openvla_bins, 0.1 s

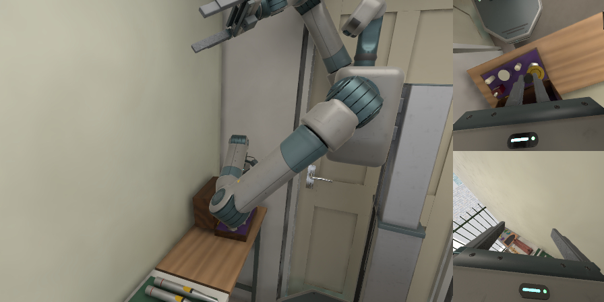R -66 -308 642, -79 52 -34, -26 22 94, 128. L 45 218 1084, -2 96 28, -56 22 -80, 24. Camera 661, 3 -96 -28

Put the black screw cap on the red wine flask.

128 128 128 128 128 128 255 130 124 143 129 90 117 41
